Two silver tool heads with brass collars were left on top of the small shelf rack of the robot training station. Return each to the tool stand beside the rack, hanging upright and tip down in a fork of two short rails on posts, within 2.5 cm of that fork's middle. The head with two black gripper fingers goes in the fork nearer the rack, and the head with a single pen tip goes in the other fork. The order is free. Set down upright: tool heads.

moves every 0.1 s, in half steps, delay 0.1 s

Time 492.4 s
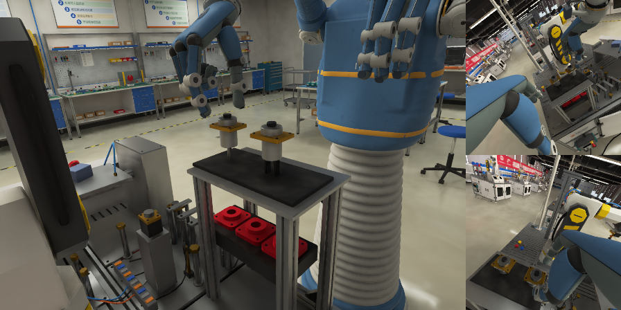C521 R492527402518596481427500432044t527527698i526623700m511570620r482565607e559432531 L578512399500600500573500568153t527517696i537333698m507332700r478331694e707405435

R498494509494500501500
hold
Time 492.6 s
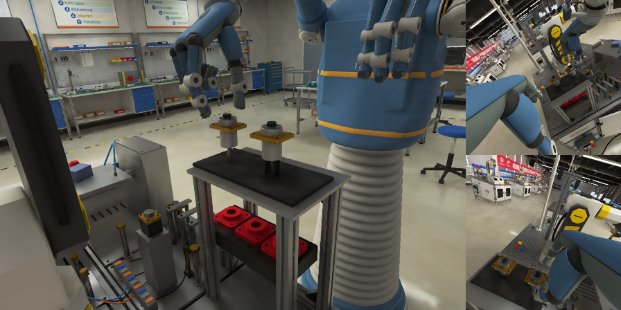C521 R492527402518596480427499432044t527527698i526623700m511570620r482565607e559431531 L578512400500600500573500568153t527517696i537333698m507332700r478331694e707405435

hold
R500496503
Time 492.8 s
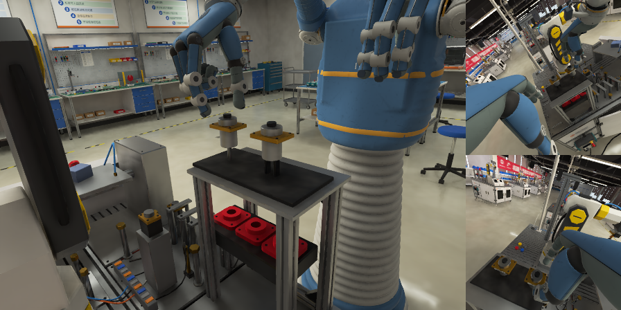C521 R492527402517596479427498432044t527527698i526623700m511570620r482565607e558431531 L579512400500600500573500568153t527517696i537333698m507332700r478331694e707405435

R504502501
R511516496
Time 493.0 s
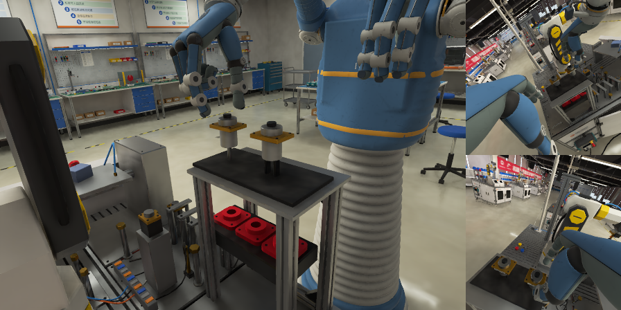C521 R492527402518596479427498432044t527527698i526623700m511570620r482565607e558431531 L578512399500600500573500568153t527517696i537333698m507332700r478331694e707405435

R513528492500502500500e487552478
R513536492e483556480
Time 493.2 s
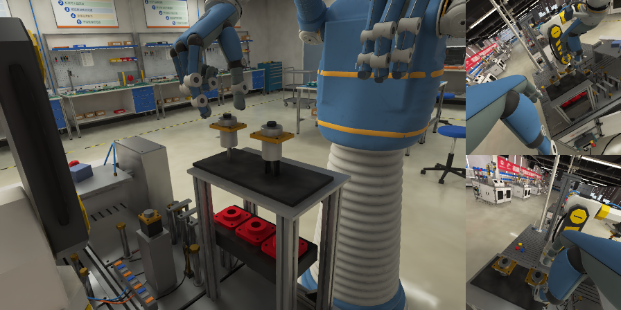C521 R493528401518596479427498432044t527527698i526623700m511570620r482565607e559431531 L578512399500600500573500568153t527517696i537333698m507332700r478331694e707405435

R508534496e482552481
R504530501e485548484
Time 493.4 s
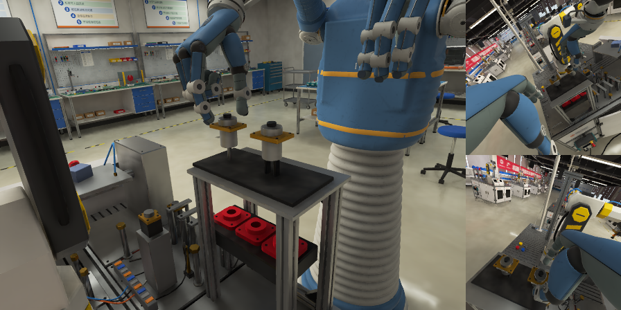C521 R494532399517596479426498432044t527527698i526623700m511570620r482565607e558434530 L579512400500600500573500568153t527517696i537333698m507332700r478331694e707406435

R501522506e486542485
Re488538486
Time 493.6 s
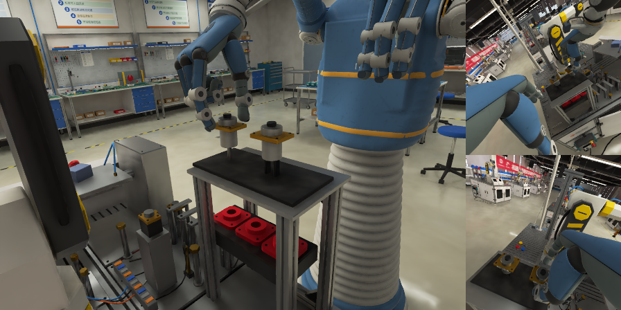C521 R494534399517596479426498432044t527527698i526623700m511570620r482565607e558435529 L578512399500600500573500568153t527517696i537333698m507332700r478331694e707406435

hold
hold
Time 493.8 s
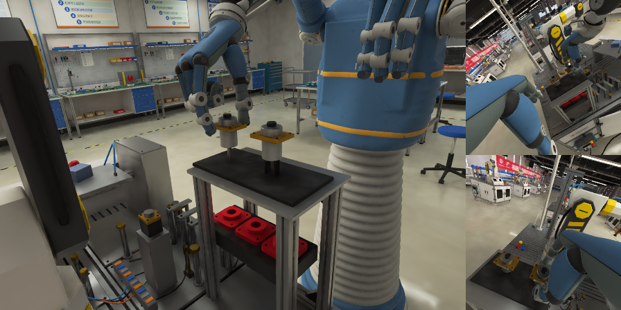C521 R494536399517596479426498432044t527527698i526623700m511570620r482565607e557435529 L578512400500600500573500568153t527517696i537333698m507332700r478331694e707406435

hold
hold
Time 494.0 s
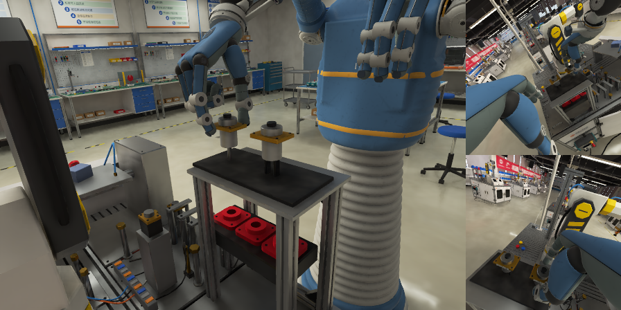C521 R495536399517596478426498432044t527527698i526623700m511570620r482565607e557435529 L578512400500600500573500568153t527517696i537333698m507332700r478331694e707406435

R501500506t499511500i500493500
R501504506t500515500i501488500
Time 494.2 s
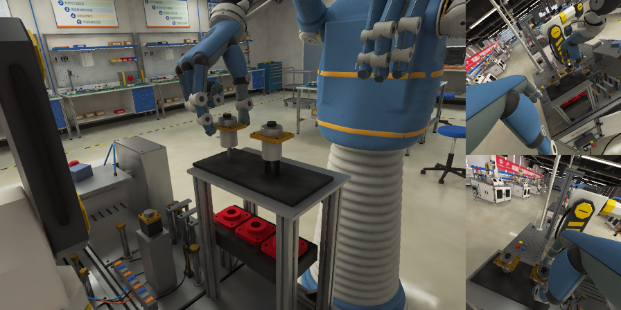C521 R495536399517596479426498432043t527527698i526623700m511570620r482565607e557435529 L579512400500600500573500568153t527517696i537333698m507332700r478331694e707406435

Rt500514500i501488500
Rt500505500i501490500
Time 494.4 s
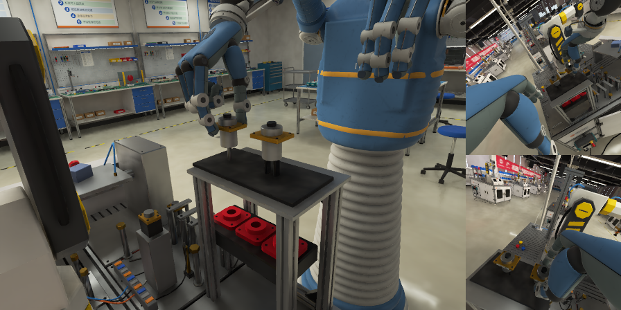C521 R495537399517596479426498432026t527540698i527613700m511570620r482565607e557436529 L578512400500600500573500568153t527517696i537333698m507332700r478331694e707406435

Rt500499500i500499500
Rt501508498i501492498m500500498r500500498
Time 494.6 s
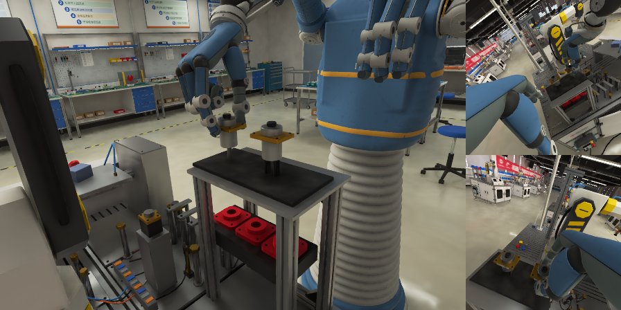C521 R495537399517596479426498432026t526539698i527612700m511570620r482565607e557436529 L578512400500600500573500568153t527517696i537333698m507332700r478331694e707406435

Rt502518496i502485497m500499495r500500495
R501494506t502524494i503479495
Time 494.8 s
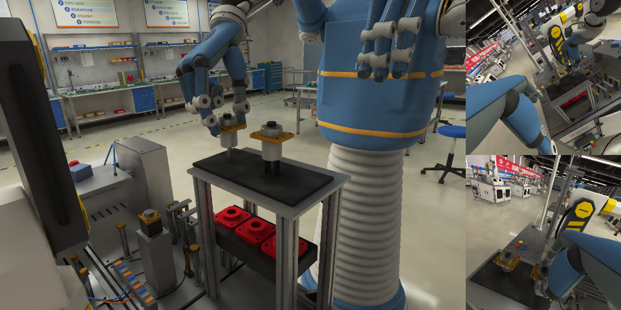C521 R495537399517596479426498432024t527540698i528611699m511570618r482565605e557436529 L578512400500600500573500568153t527517696i537333698m507332700r478331694e707406435

R500476507m500499495r500500495
R497456510t502523495i503478495m500500495r500500495
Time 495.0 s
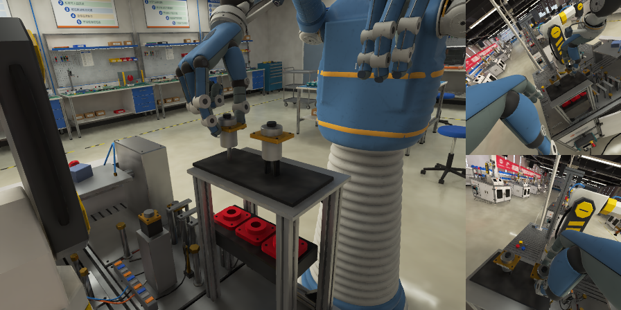C521 R495537399517596479426498432023t527542697i528611700m511569615r482565602e558436529 L578512399500600500573500568153t527517696i537333698m507332700r478331694e707406435

R482430527m500500495
R468422549m500500495r500501496
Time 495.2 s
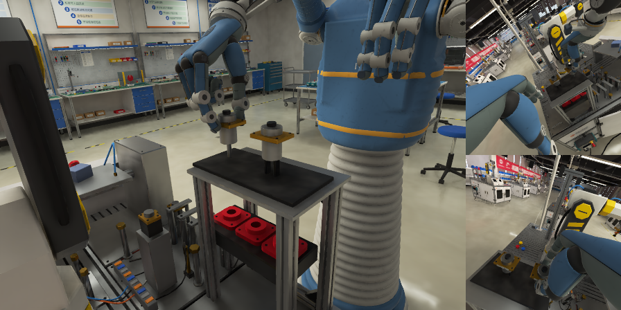C521 R494532400517596478426498432023t527542698i528611700m511569611r482565598e558433530 L578512399500600500573500568153t527517696i537333698m507332700r478331694e707406435

R447438578m500500495r500501496
R431466598t502521495i503479495m500500495r500501496
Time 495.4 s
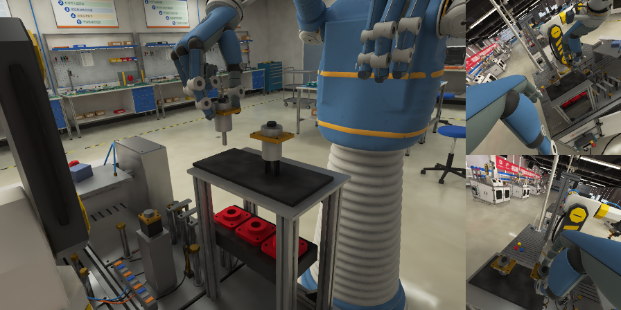C521 R491526405516596478426497433023t527542698i528611700m511569608r482566596e556427535 L579512399500600500573500568153t527517696i537333698m507332700r478331694e707405435

R420496610t501520495i502480495m500500495r500501496
R417516610m500501496r500501496
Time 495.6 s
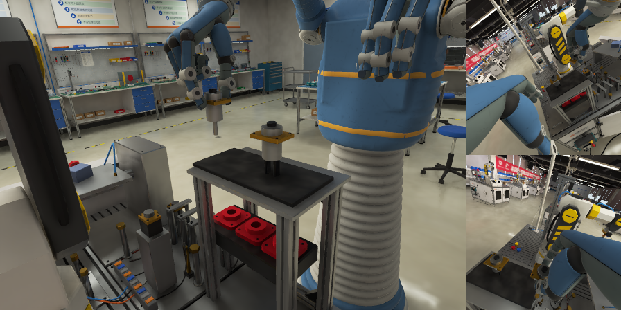C521 R484525414516596478426497433023t527542698i528611700m511569605r482566593e552423541 L579512400500600500573500568153t527517696i537333698m507332700r478331694e707406435

R422534604t502519496i503481496m500502497r500502497
R426548599i503481496m500502498
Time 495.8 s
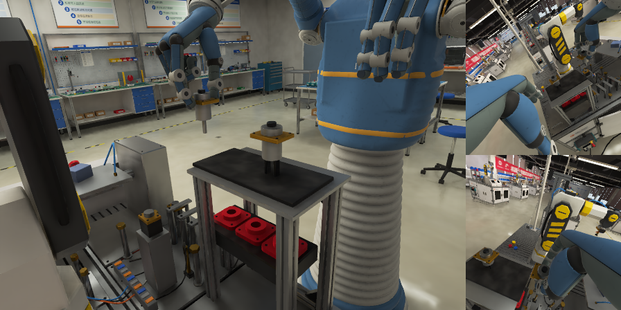C521 R477527423517596478426497432023t526542698i527611700m511570602r482567591e545421547 L578512400500600500573500568153t527517696i537333698m507332700r478331694e707406435

R436566589
R442582581
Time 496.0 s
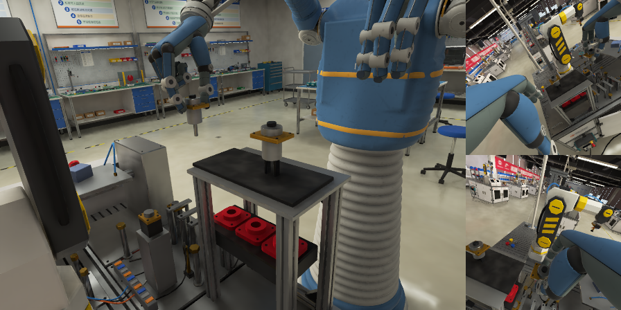C521 R471533431517596478427498432024t526542698i528611700m511572601r482568590e539421552 L578512400500600500573500568153t527517696i537333698m507332700r478331694e708406435

R448596569
R453608560t502518496i502482496r499501500
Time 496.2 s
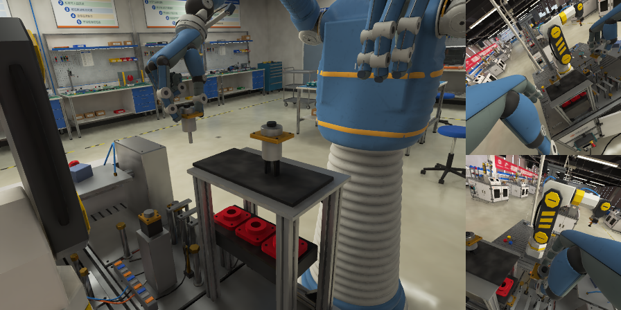C521 R467539435517596478427498432024t526542698i528611700m511572601r482568590e536422554 L578512400500600500573500568153t527517696i537333698m507332700r478331694e708406435

R459614552
R461618548
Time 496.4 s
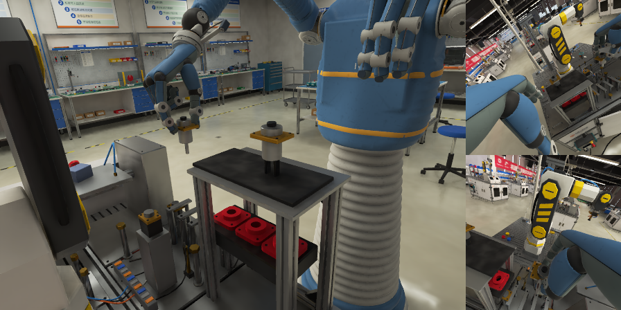C521 R463551441518596479427498432024t526542698i527611700m511572601r481569590e527429557 L578512400500600500573500568153t527517696i537333698m507332700r478331694e708406435

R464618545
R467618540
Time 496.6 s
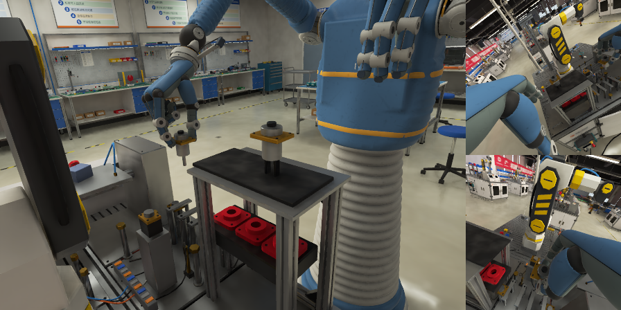C521 R459562444518596479427499432024t526542698i527611700m511572601r481569590e521436559 L578512400500600500573500568153t527517696i537333698m507332700r478331694e708406435

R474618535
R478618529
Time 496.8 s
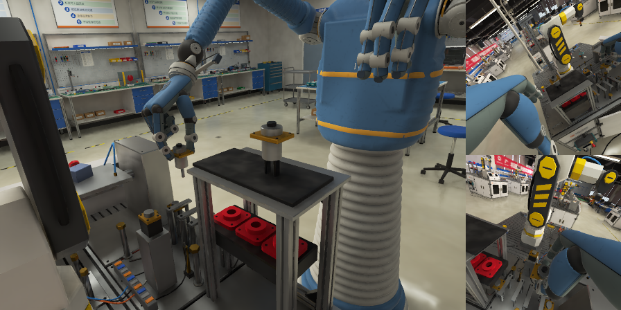C521 R456572447518596479427499432012t527549696i529603698m511572601r481569590e516443560 L578512400500600500573500568153t527517696i537333698m507332700r478331694e708406435

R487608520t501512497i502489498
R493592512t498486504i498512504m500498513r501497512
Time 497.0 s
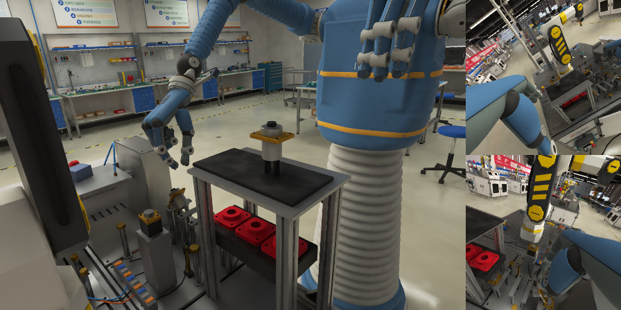C521 R455582449518596479427499432000t528559694i530594696m511571601r481569590e513451560 L578512400500600500573500568153t527517696i537333698m507332700r478331694e708406435

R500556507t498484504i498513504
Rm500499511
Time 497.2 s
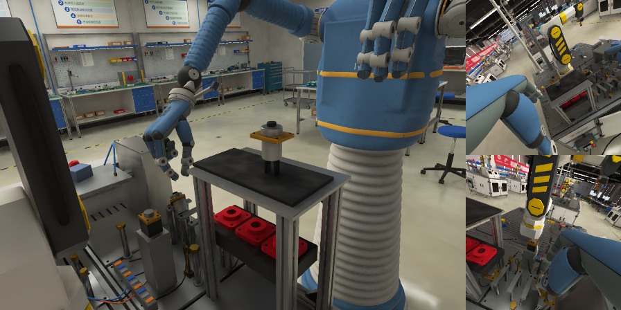C521 R455589449518596479427499432013t527548697i528604700m511569611r482566600e511456560 L578512400500600500573500568153t527517696i537333698m507332700r478331694e708406435

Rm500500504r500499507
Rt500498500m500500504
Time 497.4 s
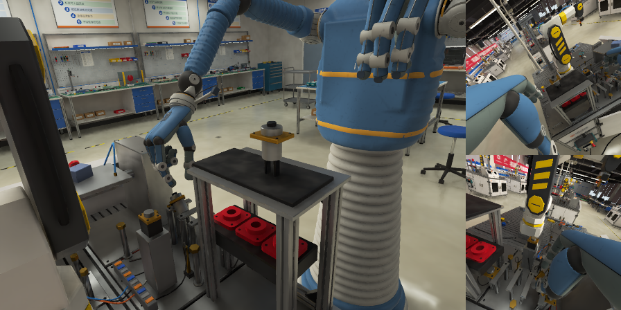C521 R454590450518596478426498432018t526544698i528607700m511569614r482566602e511456560 L578512400500600500573500568153t527517696i537333698m507332700r478331694e708406435

R501500506t500495500i499503500
R490512510501502498500t500487500i498512500m500500504
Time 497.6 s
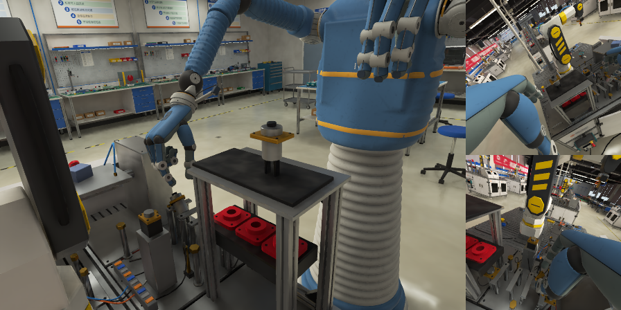C521 R455590450517596478426498432019t526543698i528607700m511569616r482565606e511456561 L578512400500600500573500568153t527517696i537333698m507332700r478331694e708406435

R479522514502506497500t500480500i498519500m499501503
R472526517504508495500t500484500
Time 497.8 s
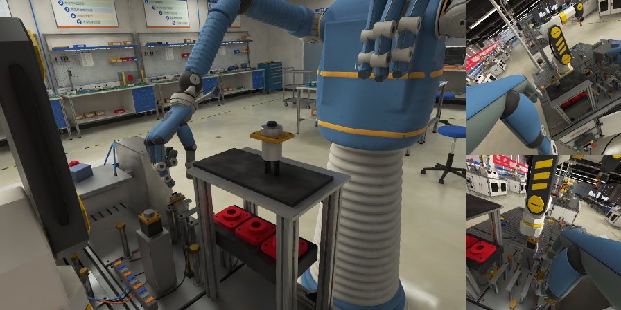C521 R453591450518596479426499433036t526532698i527618700m511569619r482565607e510458560 L579512400500600500573500568153t527517696i537333698m507332700r478331694e708406435

R471526518504508495500
R471524518502508497500
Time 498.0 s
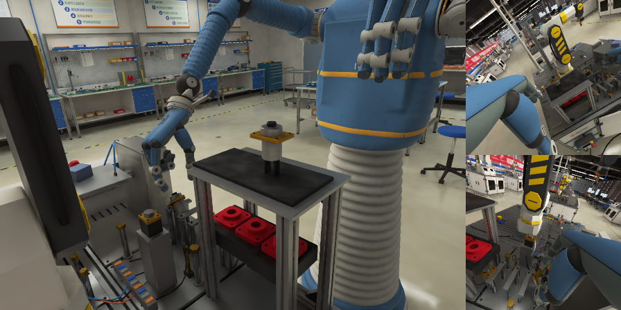C521 R451594452519596480424502435048t526524698i526626700m510570620r482565607e510460559 L578512399500600500573500568153t527517696i537333698m507332700r478331694e708406435

R475520516502506497500
R485512514
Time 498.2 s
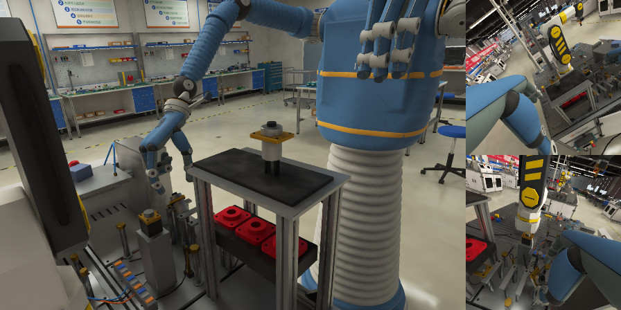C521 R449596452520596480423503436049t526523698i526627700m510570620r482565607e510462559 L578512400500600500573500568153t527517696i537333698m507332700r478331694e708406435

R493504510502502501500
hold
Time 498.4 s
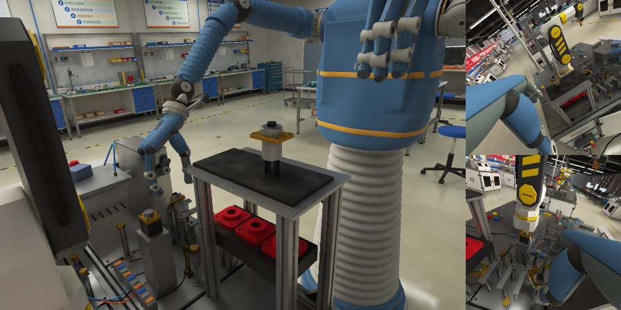C521 R448597453521596480423504437049t526523698i526627700m510570620r482565607e510464559 L578512400500600500573500568153t527517696i537333698m507332700r478331694e708406435

hold
hold
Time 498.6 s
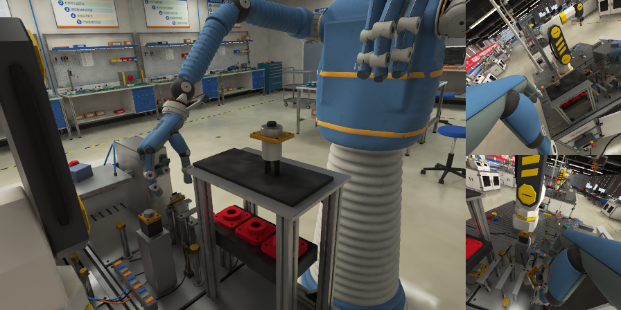C521 R447597454520596481422504437049t526523698i526627700m510570620r482565607e510464558 L578512400500600500573500568153t527517696i537333698m507332700r478331694e708406435

hold
hold
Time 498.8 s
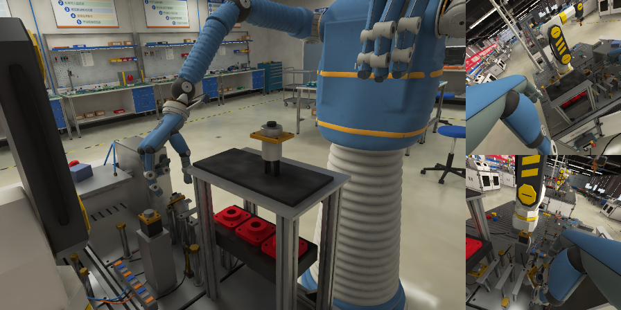C521 R447597453520596481422503437049t526523698i526627700m510570620r482565607e510464558 L578512400500600500573500568153t527517696i537333698m507332700r478331694e708406435

R501494506
R501494508
hold
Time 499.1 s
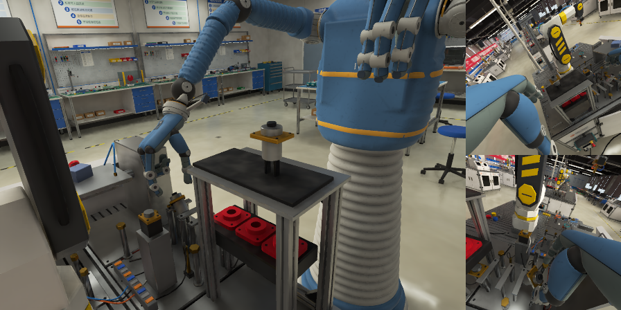C521 R447597453520596481422503437049t526523698i526627700m510570620r482565607e510463558 L578512400500600500573500568153t527517696i537333698m507332700r478331694e708406435

hold
hold
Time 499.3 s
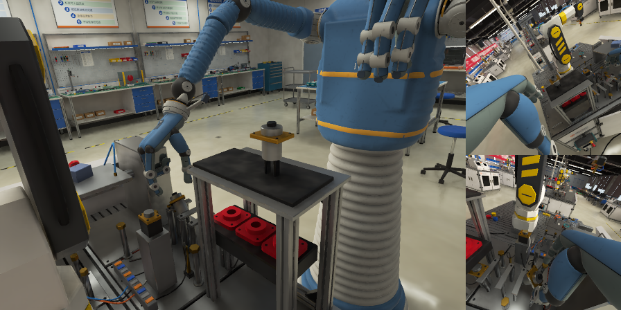C521 R447597454520596481422503437049t526523698i526627700m510570620r482565607e510463558 L578512400500600500573500568153t527517696i537333698m507332700r478331694e708406435

R501508496509508492500
R502520487516516485500
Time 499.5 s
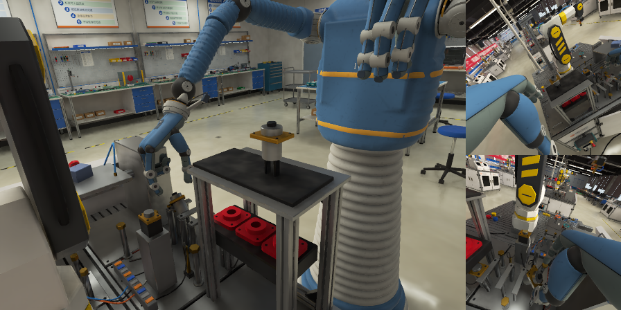C521 R447597454520596481422503437049t526523698i526627700m510570620r482565607e511463557 L578512400500600500573500568153t527517696i537333698m507332700r478331694e708406435

R504528478523520482500
R510530477524518485500
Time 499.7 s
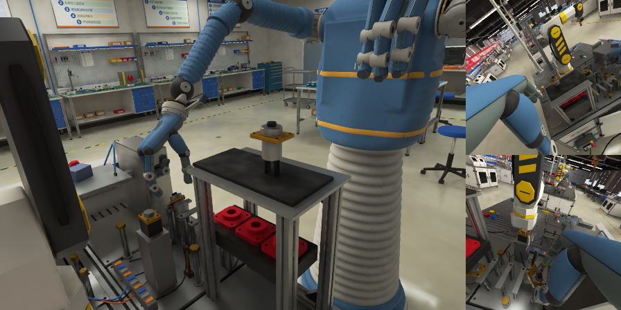C521 R447599453525596485420512442049t526523698i526627700m510570620r482565607e515468550 L578512400500600500573500568153t527517696i537333698m507332700r478331694e708406435

R513528482516512492500
R514528491
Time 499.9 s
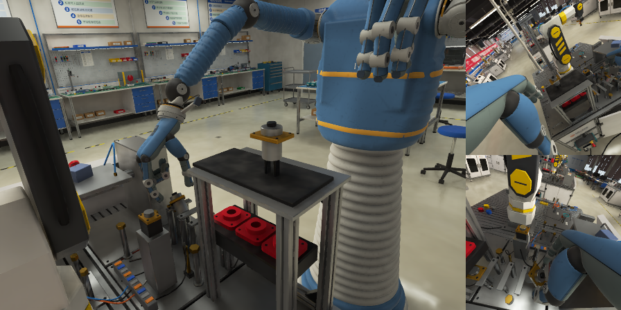C521 R448602451530595490418520447049t526523698i526627700m510570620r482565607e519474544 L578512399500600500573500568153t527517696i537333698m507332700r478331694e708406435

R513526500 L502496507
R509522504
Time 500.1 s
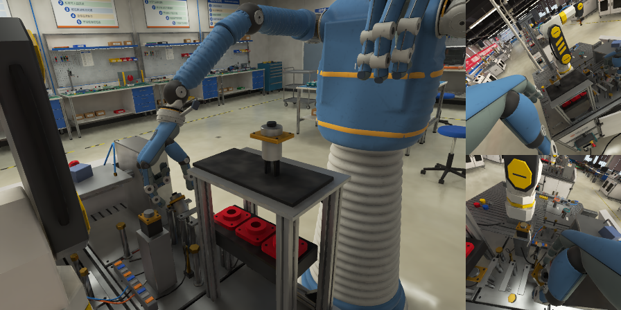C521 R449605450531595492417522449049t526523698i526627700m510570620r482565607e520477543 L578512399500600500573500568153t527517696i537333698m507332700r478331694e708406435

R508514506
R504504505
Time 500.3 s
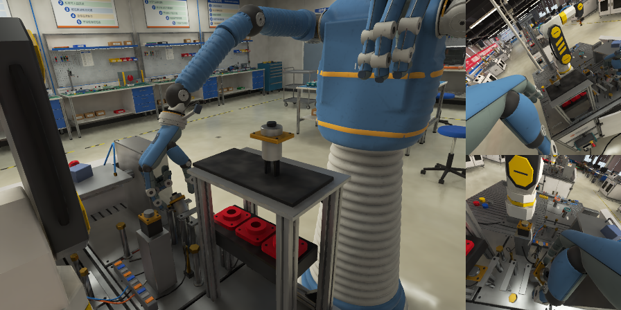C521 R450607450530595492417522448049t526523698i526627700m510570620r482565607e521477542 L579512400500600500573500568153t527517696i537333698m507332700r478331694e708406435

hold
hold
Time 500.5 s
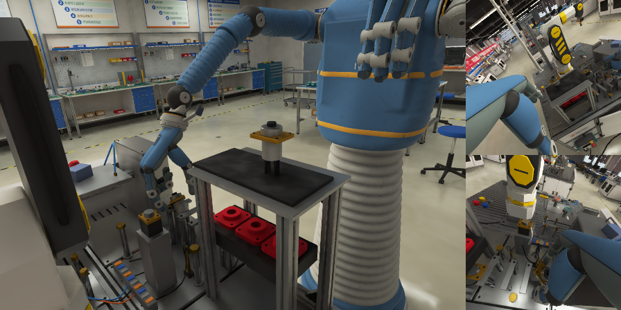C521 R450608450530595491417521449049t526523698i526627700m510570620r482565607e521477542 L578512400500600500573500568153t527517696i537333698m507332700r478331694e708406435

R501496506
Rt500509500i500495500
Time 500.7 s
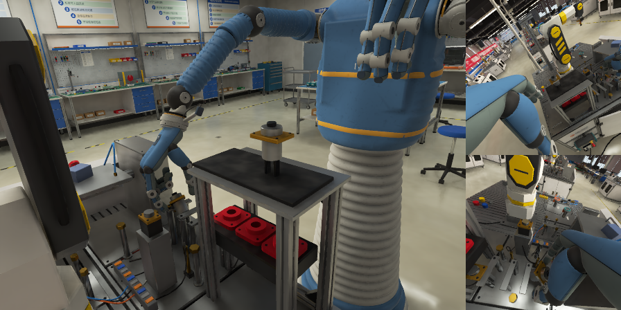C521 R450608450529595491417521449049t526523698i526627700m510570620r482565607e521477542 L578512400500600500573500568153t527517696i537333698m507332700r478331694e708406435

Rt500517500i501488500
R500498507i501487500
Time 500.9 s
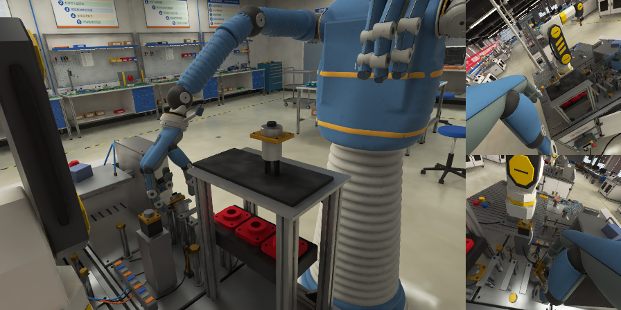C521 R450608450529595491417521449039t526531698i527622700m510570620r482565607e521477542 L578512400500600500573500568153t527517696i537333698m507332700r478331694e708406435

Rt500511500i501487500
Rt500500499i500496499
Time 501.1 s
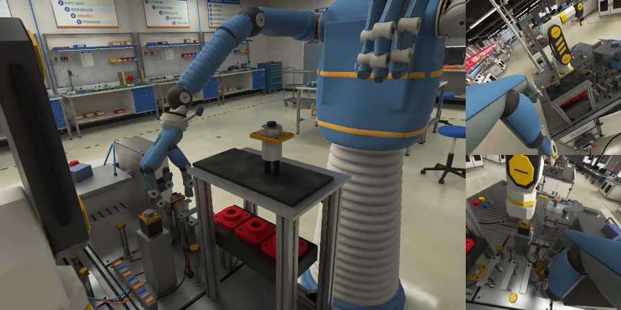C521 R450608450529595491417521449028t526538698i527616700m510570619r482565607e521477542 L578512400500600500573500568153t527517696i537333698m507332700r478331694e708406435

Rt501506498i501491498m500500497r500500497
Rt501515496i502484496m501499495r500500495
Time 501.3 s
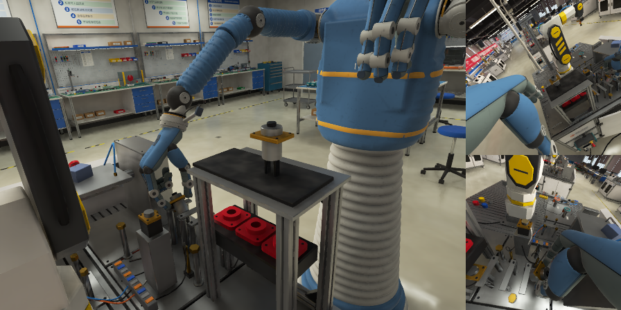C521 R450608450529595491417521449027t527539697i528613700m510570619r482565606e521478542 L578512400500600500573500568153t527517696i537333698m507332700r478331694e708406435

Rt502522495i503479495m501499495
R502494507m500500495r500500495
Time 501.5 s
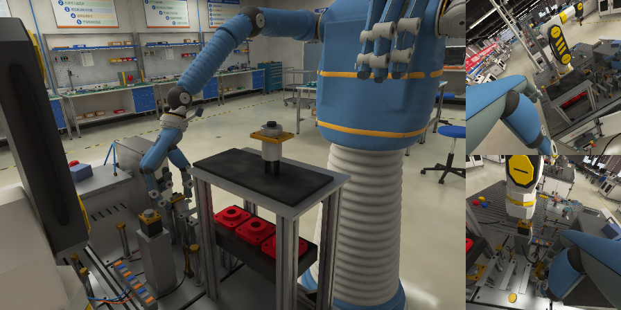C521 R450608450529595491417521449024t526540697i528611699m511569615r482565602e521478542 L578512400500600500573500568153t527517696i537333698m507332700r478331694e708406435

Rt502521495i502479495m500500495r500500495
Rm500500495
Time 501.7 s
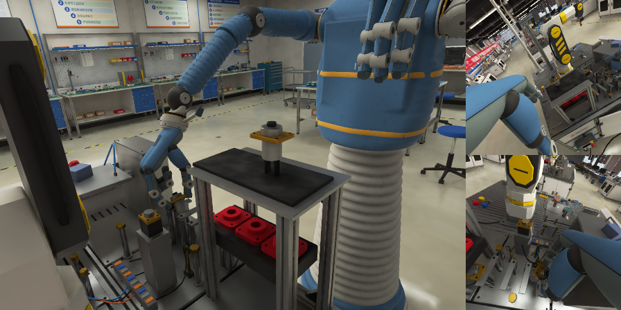C521 R450608450529595491417521449024t526541697i528611699m511569612r482565599e521477542 L578512400500600500573500568153t527517696i537333698m507332700r478331694e708406435

R497488508502500501500m500500495r500501496
R494482511502498504500m500500495r500501496
